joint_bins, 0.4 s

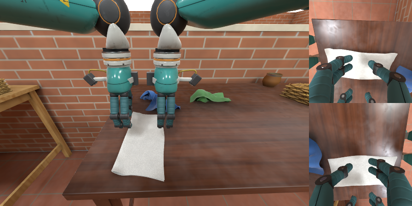R joints 90 35 -82 92 86 -79 -104, 449 -27 75, 0 0 -100, -100 0 0, 37, tips 0 -27 146, 12 27 147, -12 26 147. L joints 84 43 -76 98 -97 83 73, 449 82 76, 0 0 -100, 100 0 0, 36, tips 0 27 146, 12 -27 147, -12 -26 147. Torso joints 479. Base. Head 0 29. Camera 199 0 260, 88 0 -48, 0 -100 0

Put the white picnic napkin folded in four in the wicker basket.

124 121 120 123 123 137 135 73 128 128 128 128 128 128 128 128 128 121 124 124 122 122 120 119 74 128 128 128 128 128 128 128 128 128 128 128 128 128 128 128
